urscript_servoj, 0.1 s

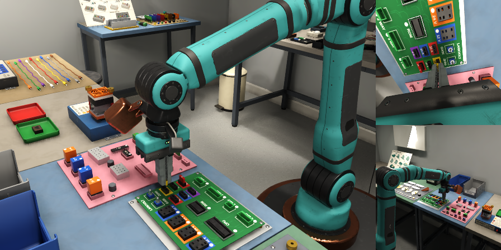R joints -11 3 105 0 71 86, 664 117 48, 0 0 -100, 97 26 0, 4. Camera 838 751 512, -30 -84 -45, -94 34 0
servoj([-0.1926, 0.0553, 1.8396, -0.0029, 1.2470, 1.5000])
rq_move(246)

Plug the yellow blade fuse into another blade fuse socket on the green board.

servoj([-0.1928, 0.0566, 1.8420, -0.0016, 1.2417, 1.5005])
rq_move(255)
